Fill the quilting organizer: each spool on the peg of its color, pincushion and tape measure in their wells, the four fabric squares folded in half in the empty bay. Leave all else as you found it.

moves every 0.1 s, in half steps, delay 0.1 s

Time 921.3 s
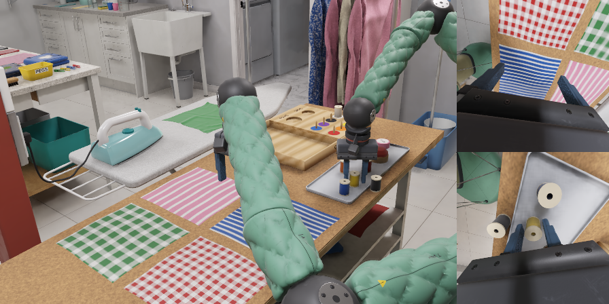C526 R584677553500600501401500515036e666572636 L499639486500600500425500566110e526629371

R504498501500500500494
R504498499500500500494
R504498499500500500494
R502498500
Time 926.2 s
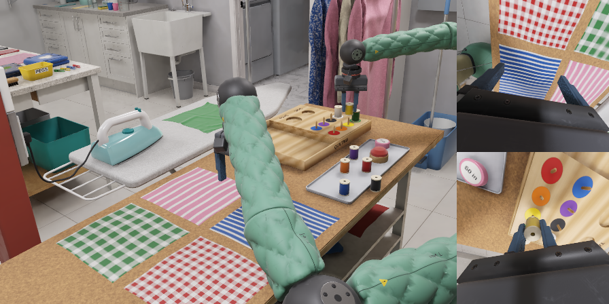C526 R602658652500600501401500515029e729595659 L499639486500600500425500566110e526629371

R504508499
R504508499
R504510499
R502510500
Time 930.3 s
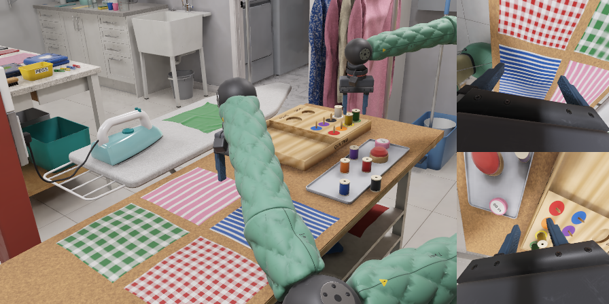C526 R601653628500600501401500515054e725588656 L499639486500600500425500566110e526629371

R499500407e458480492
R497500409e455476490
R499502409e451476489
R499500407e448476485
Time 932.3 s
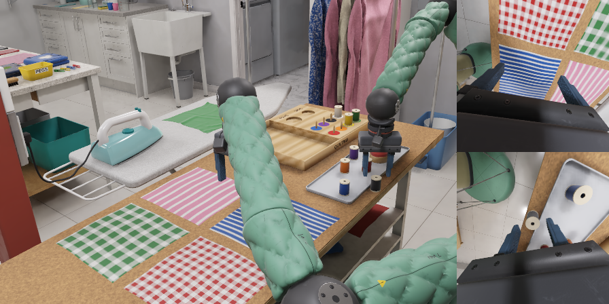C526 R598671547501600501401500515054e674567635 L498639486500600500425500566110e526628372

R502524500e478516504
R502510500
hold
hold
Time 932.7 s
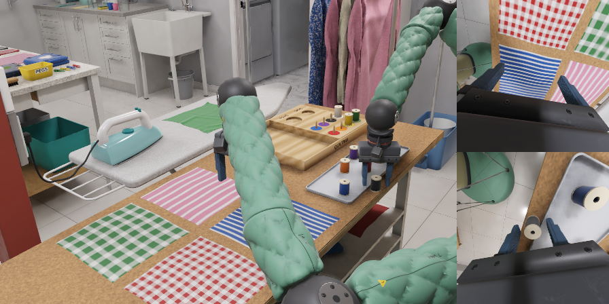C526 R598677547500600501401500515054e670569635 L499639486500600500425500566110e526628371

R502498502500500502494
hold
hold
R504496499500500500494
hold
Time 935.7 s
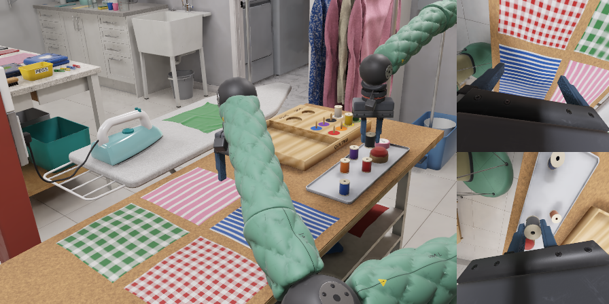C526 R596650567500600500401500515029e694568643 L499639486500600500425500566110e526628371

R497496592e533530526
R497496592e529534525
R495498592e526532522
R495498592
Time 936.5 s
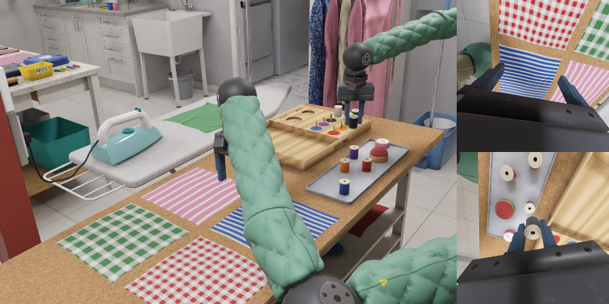C526 R593650605500600500401500515029e710581653 L499639486500600500425500566110e526629371

R497496592e510522512
R495496592e506526513
R495498592e504522511
R497498592e498520509
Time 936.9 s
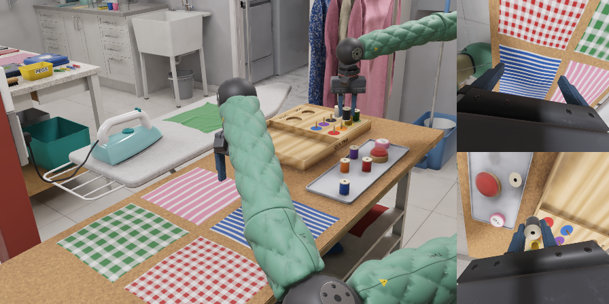C526 R592650623500600500401500515029e715585655 L499639486500600500425500566110e526629371

R497498594e498520509
R496496590e494520509
R495496592e491518508
R495496592e487516506
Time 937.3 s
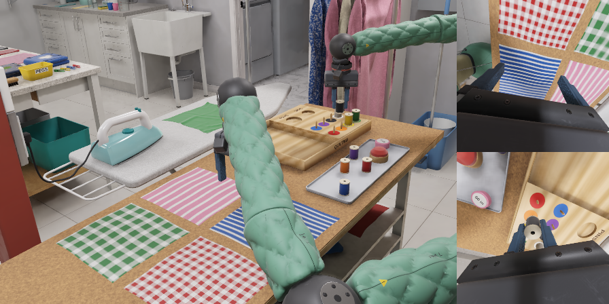C526 R591650642500600500401500515029e717589657 L499639486500600500425500566110e526629371

R496500588e485518507
R496504580e483518507
R498518557e483518507
R500530535e483518507
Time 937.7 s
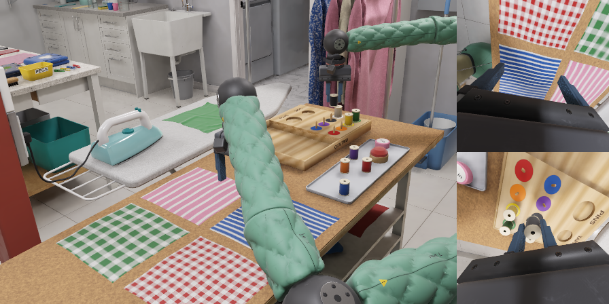C526 R589650660500600500401500515029e716592658 L499639486500600500425500566110e526629371

R503532516
R503524506
R502510500
hold
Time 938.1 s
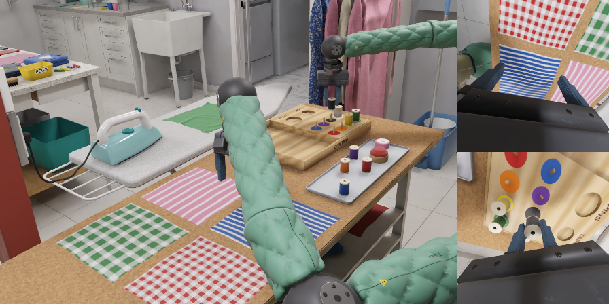C526 R589656665500600500401500515029e716594659 L499639486500600500425500566110e526629371

hold
hold
R504500499
R504502501
R504506501
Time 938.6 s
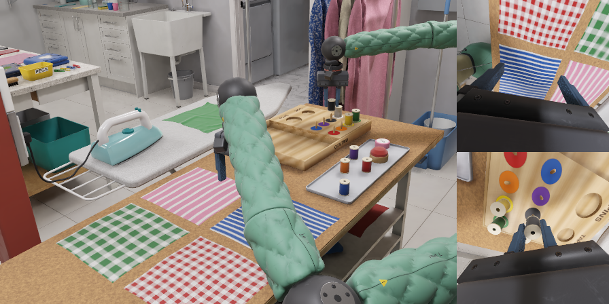C526 R589657665500600500401500515029e716595659 L499639486500600500425500566110e526629371

R502506502
R502508500
R502508500
R504510499
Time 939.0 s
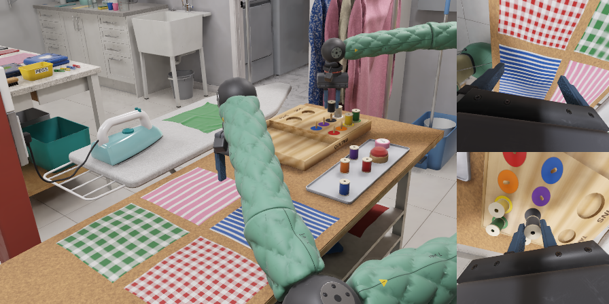C526 R589659665500600500401500515029e716595660 L499639486500600500425500566110e526629371

R504510501
R502508502
R502508500
R502508500
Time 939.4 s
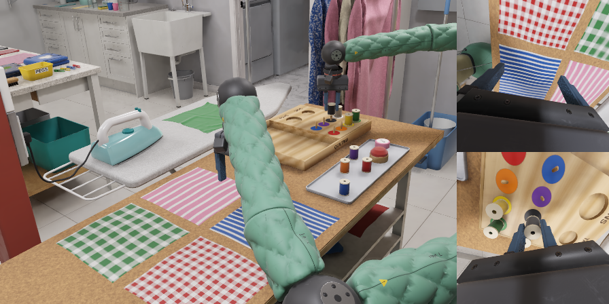C526 R589661665500600500401500515029e716597660 L499639486500600500425500566110e526629371

R504508499
R504508499
R502508500
R502508500
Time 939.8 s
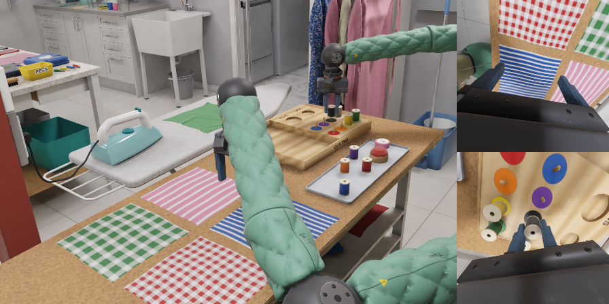C526 R589663665500600500401500515029e716597660 L499639486500600500425500566110e526629371

R502508500
R504510499
R502510502
R502508502e486500501
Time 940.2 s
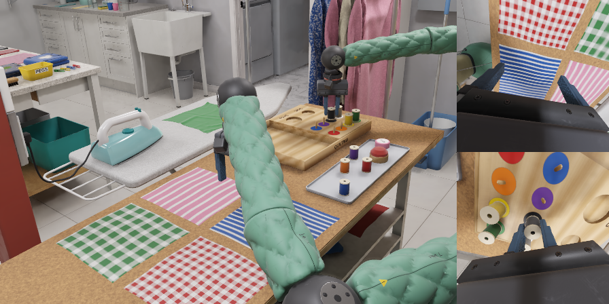C526 R589666665500600500401500515029e716598661 L499639486500600500425500566110e526629371

R502506500
hold
R504502499
hold
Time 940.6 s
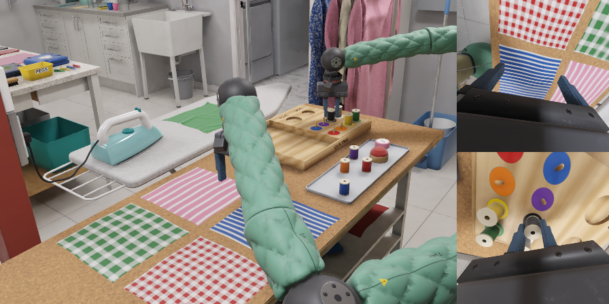C526 R589667665500600500401500515029e715598661 L499639486500600500425500566110e526629371

hold
hold
R502498502500500500525
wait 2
R504498499
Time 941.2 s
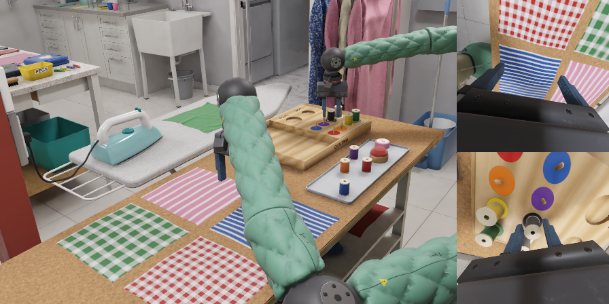C526 R589667665500600500401500515050e715598661 L499639486500600500425500566110e526629371

hold
hold
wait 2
R502488500
R502478500
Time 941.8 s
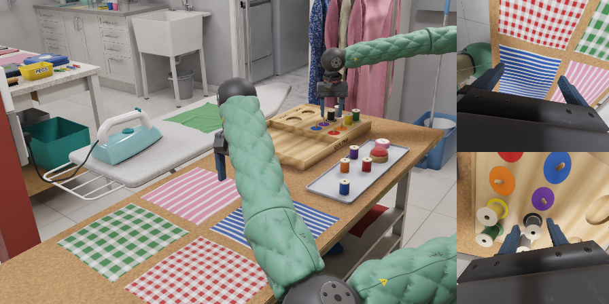C526 R589667665500600500401500515054e715598661 L499639486500600500425500566110e526629371

R502462500
R504450497
R501438484
R500434465e486472488
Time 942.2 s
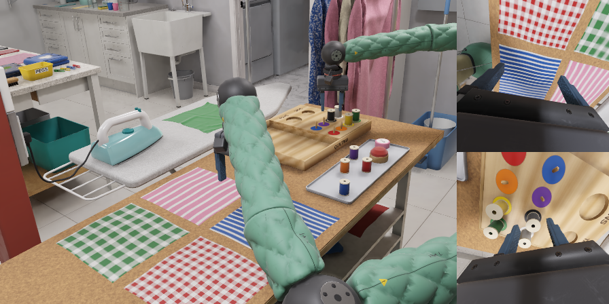C526 R589659665500600500401500515054e716596660 L499639486500600500425500566110e526629371

R497456440e482474489
R497480417e478480490
R495498407e474486493
R495502405e470486493
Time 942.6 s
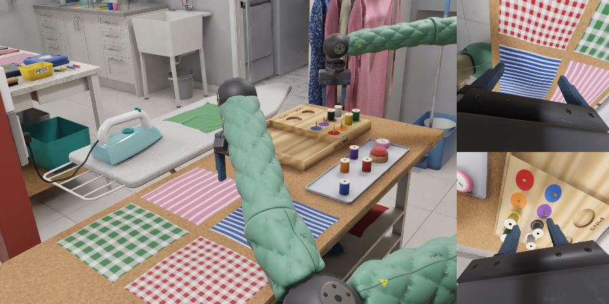C526 R588652651500600500401500515054e715591658 L499639486500600500425500566110e526629371

R495500405e468486494
R495500407e468486492
R495500405e463484488
R494500403e459484489
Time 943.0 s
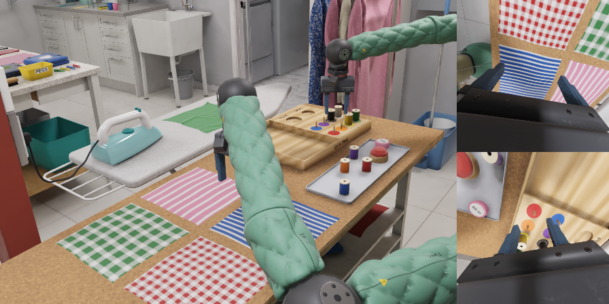C526 R586653632500600501401500515054e711587656 L499639486500600500425500566110e526629371

R495500405e457484490
R495502405e455482488
R497502405e452482484
R495500405e450482483
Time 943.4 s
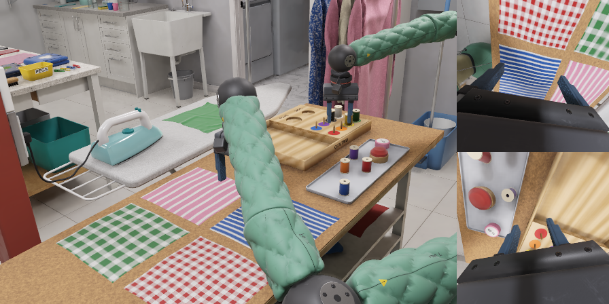C526 R585654613500600501401500515054e705583653 L499639486500600500425500566110e526629371

R495500405e448480481
R495500405e443480480
R497502405e443480478
R497506407e441484476
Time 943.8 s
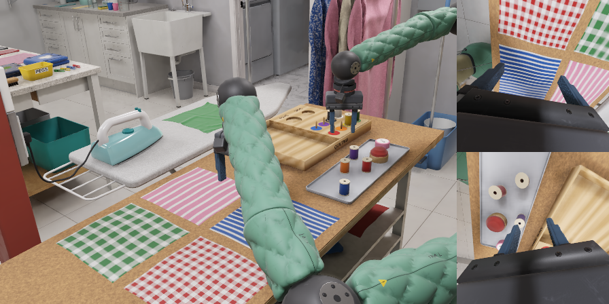C526 R583654593500600501401500515054e696578649 L498639486500600500425500566110e526629371

R497524415e437492479
R496544432e438504485
R498566458e446518496
R503574481
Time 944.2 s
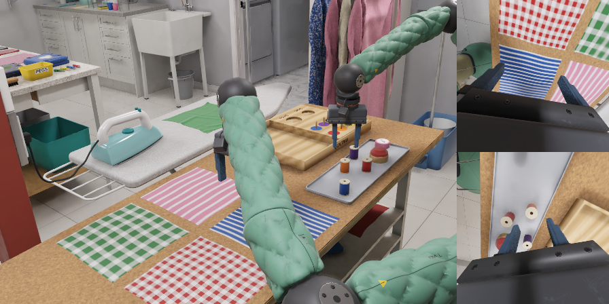C526 R582661577500600501401500515054e686574645 L498639486500600500425500566110e526629371

R503570495
R504556499
R502540500
R502524500
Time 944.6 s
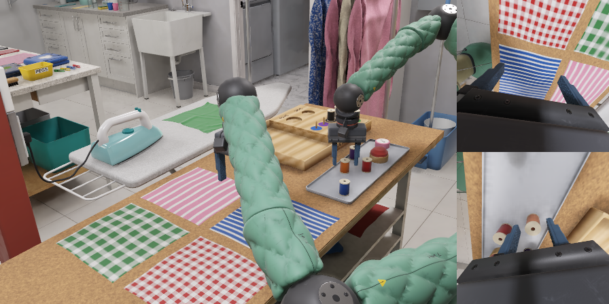C526 R582675576500600500401500515054e680580646 L499639486500600500425500566110e526629371

R502510500
hold
hold
R502498500500500500494
R502498500e489500496
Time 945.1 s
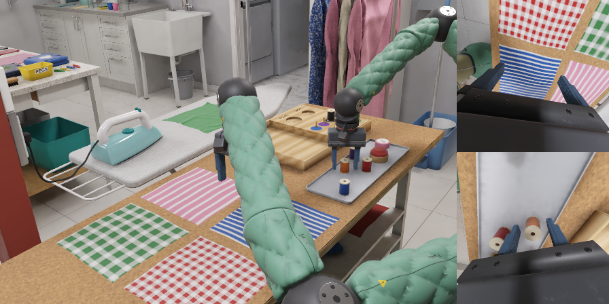C526 R582677576500600500401500515054e679582647 L499639486500600500425500566110e526629371

hold
hold
hold
hold
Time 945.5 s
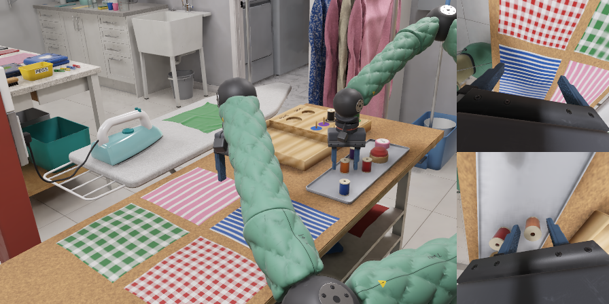C526 R582677576500600500401500515049e678581646 L499639486500600500425500566110e526629371

R504498501500500502494
hold
R502496500500500500494
hold
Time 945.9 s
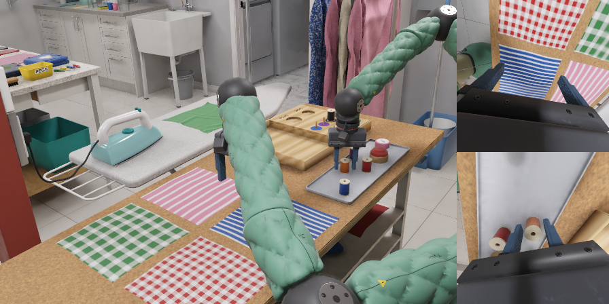C526 R582677576500600500401500515036e679581646 L499639486500600500425500566110e526629371

R502498500500500500494
hold
R504498501500500500494
hold
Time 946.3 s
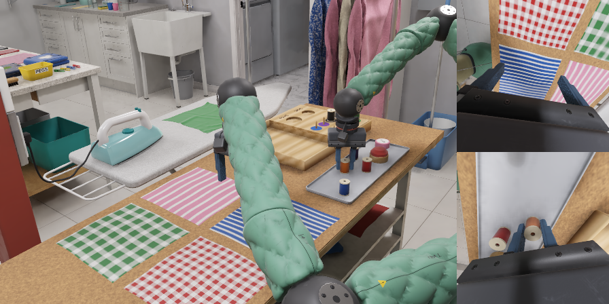C526 R582677576500600500401500515029e679581646 L498639486500600500425500566110e526629371

hold
hold
R502488500500500500494
R502478500
R502464500
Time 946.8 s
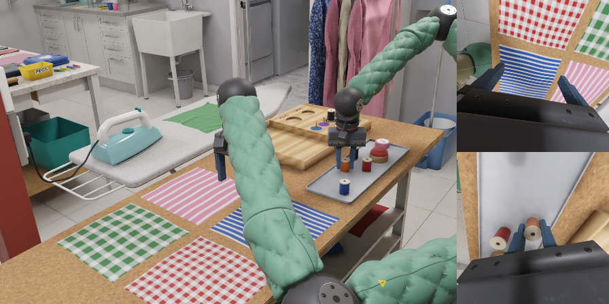C526 R582676576500600500401500515029e679581646 L498639486500600500425500566110e526629371

R502450500
R502434500e509480492
R503422504e514474489
R505414513e523476494
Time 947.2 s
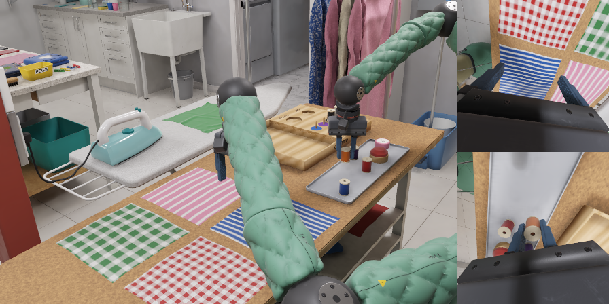C526 R582666576500600500401500515029e682577645 L499639486500600500425500566110e526629371

R509418527e531486500
R512438553e539500511
R515460572e542512519
R518480586e543524525
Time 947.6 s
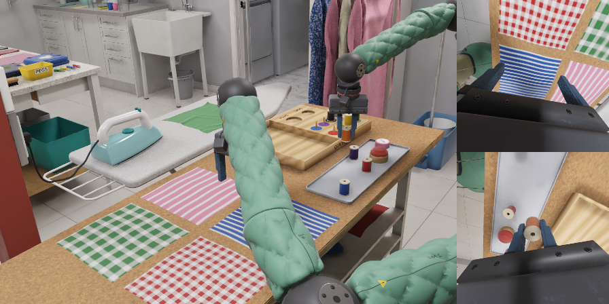C526 R583651583500600500401500515029e690573645 L499639486500600500425500566110e526629371

R519490590e541528525
R519498590e537530524
R518498588e537528522
R519498590e537528522
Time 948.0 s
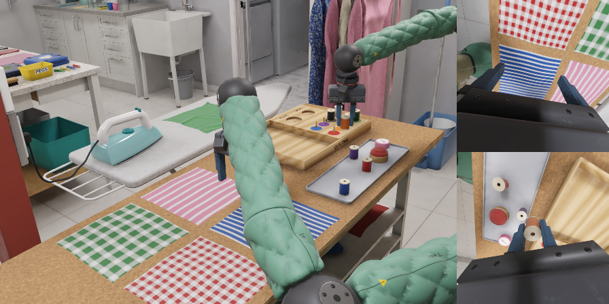C526 R586650602500600500401500515029e701578650 L499639486500600500425500566110e526629371

R519498590e534528518
R519498590e532528519
R519498590e530528517
R519496590e525526514
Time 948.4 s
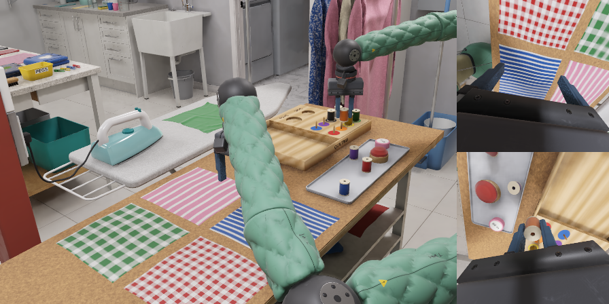C526 R590650620500600500401500515029e710583654 L499639486500600500425500566110e526629371

R519498590e527526513
R518500586e521524512
R516506576e514522512
R512522553e506524511
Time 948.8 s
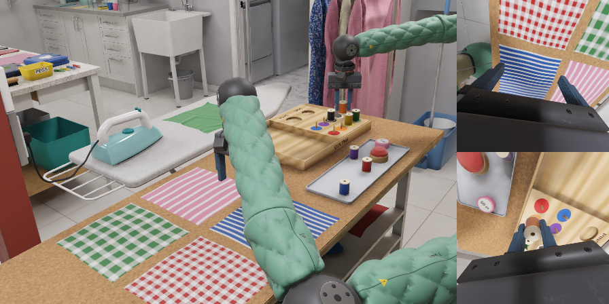C526 R593650638500600500401500515029e718588657 L499639486500600500425500566110e526629371

R507536529e496522509
R504534509
R502524502
hold
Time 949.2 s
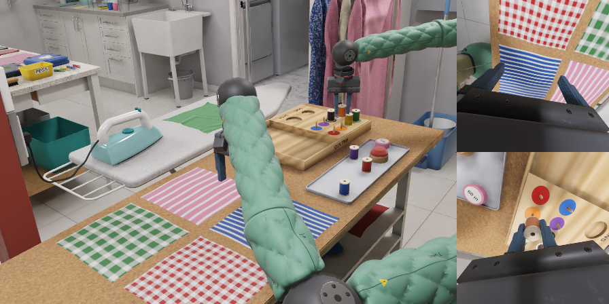C526 R594657643500600500401500515029e719592658 L498639486500600500425500566110e526629371

R504502499
hold
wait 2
R502500500
R502504500
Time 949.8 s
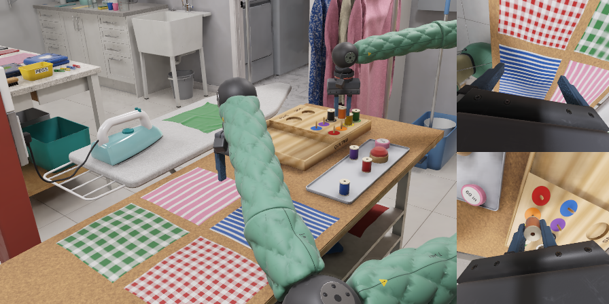C526 R594658643500600500401500515029e719593658 L499639486500600500425500566110e526629371

R502506502
R502508502
R504508501
R504508499
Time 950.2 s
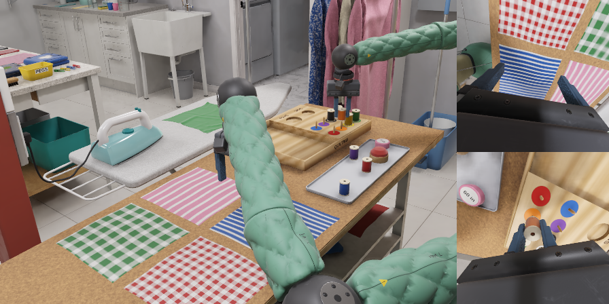C526 R594660643500600500401500515029e719593659 L499639486500600500425500566110e526629371

R502508500
R502510500
R502510500
R504510499
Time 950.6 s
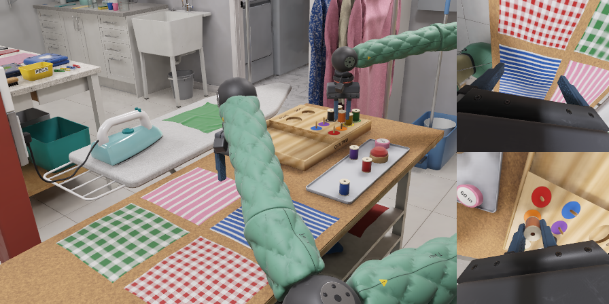C526 R594662643500600500401500515029e719594659 L499639486500600500425500566110e526629371

R504508499
R502508502
R502508502
R502508500
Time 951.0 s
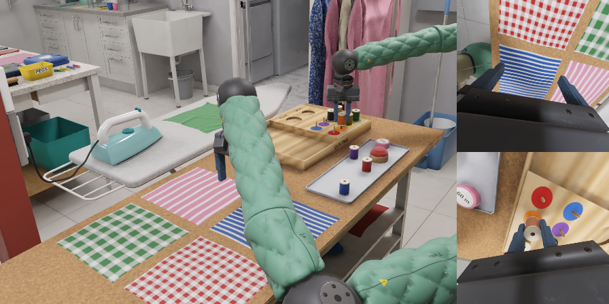C526 R594664643500600500401500515029e719595660 L499639486500600500425500566110e526629371

R504508499
R504508499e488500500
R504508501
R502506500
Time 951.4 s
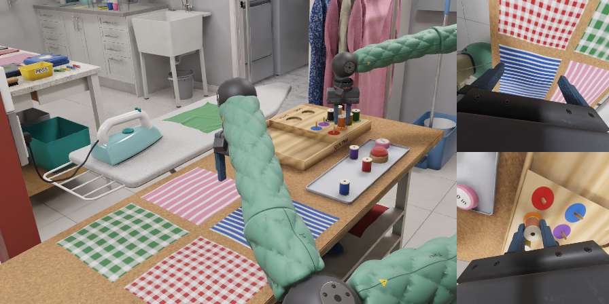C526 R594667643500600500401500515029e719596660 L499639486500600500425500566110e526629371

R502508500
R502506500
hold
hold
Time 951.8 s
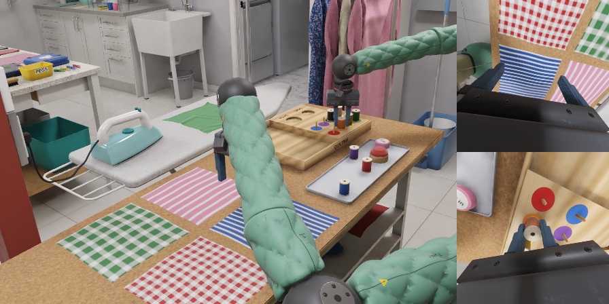C526 R594668643500600500401500515029e718596660 L499639486500600500425500566110e526629371

R502498502500500502525
hold
R502498502500500500500
hold
hold
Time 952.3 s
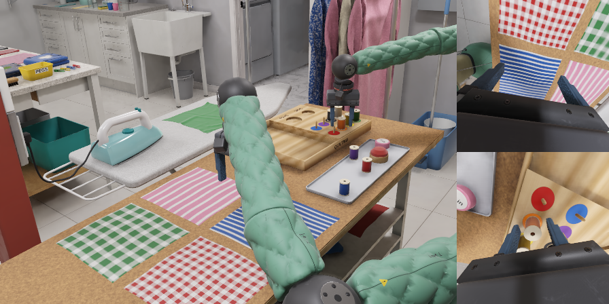C526 R594668643500600501401500515054e719596660 L499639486500600500425500566110e526629371

R504498499
hold
hold
hold
R502490500
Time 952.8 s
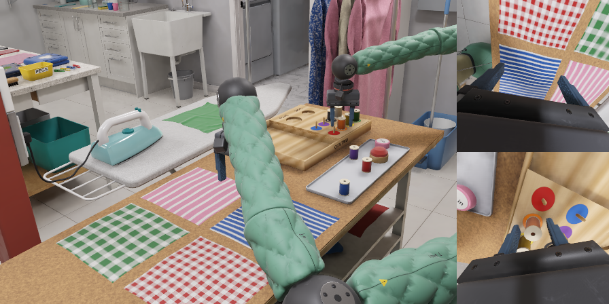C526 R594668643500600501401500515054e719596660 L499639486500600500425500566110e526629371

R502480500
R502464500
R502452498
R502438491e492478491
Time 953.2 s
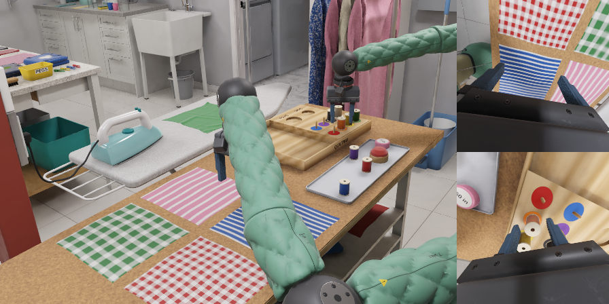C526 R594665643500600501401500515054e719595660 L499639486500600500425500566110e526629371

R504434479e490472488
R504450455e486474488
R505472428e478480492
R504494414e474482493
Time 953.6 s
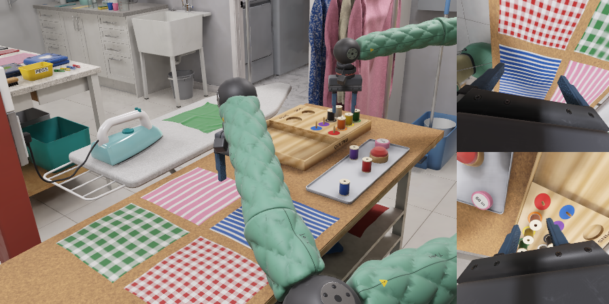C526 R594653637500600501401500515054e719590657 L499639486500600500425500566110e526629371

R504500412e470484493
R506504411e468484492
R506504411e466484492
R506506411e462486491
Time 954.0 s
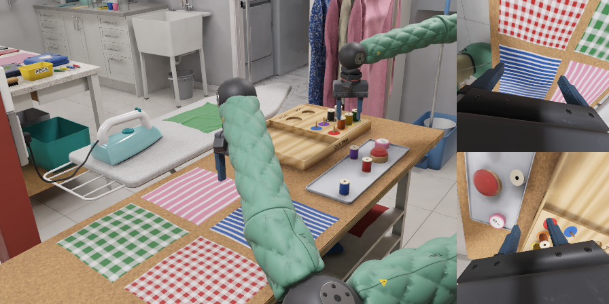C526 R594653619500600501401500515054e716586655 L498639486500600500425500566110e526629371

R504512414e458488492
R504532424e454496494
R504552442e457506500
R504568467e463518507
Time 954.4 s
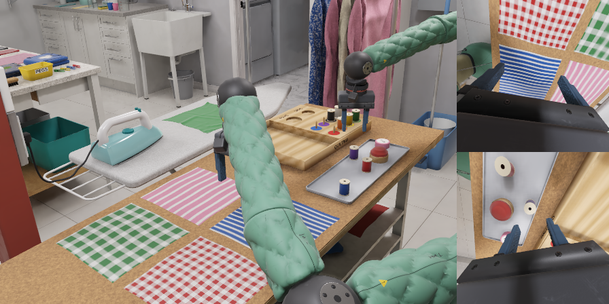C526 R595658602500600501401500515054e709583654 L499639486500600500425500566110e526629371

R503572485e467526510
R504564497e474528511
R504554499e475526509
R502536500
